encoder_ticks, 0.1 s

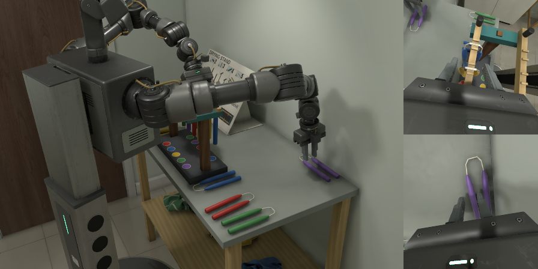R joints 100 40 -127 74 -58 10 -126, 618 -436 63, 12 -4 -99, 95 -30 12, 29. L joints 110 12 -103 111 -32 17 -86, 405 -100 261, -19 -62 -76, -96 29 0, 58. Torso joints 720. Base. Camera -570 -1146 904, 59 65 -48, 72 -69 -4
3186,2503,601,2887,1390,2163,609,29,3298,2188,872,3314,1681,2236,1066,58,720,0,0,2048

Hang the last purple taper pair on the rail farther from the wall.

3186,2503,601,2887,1390,2162,609,29,3298,2188,872,3313,1681,2236,1066,58,720,0,0,2048
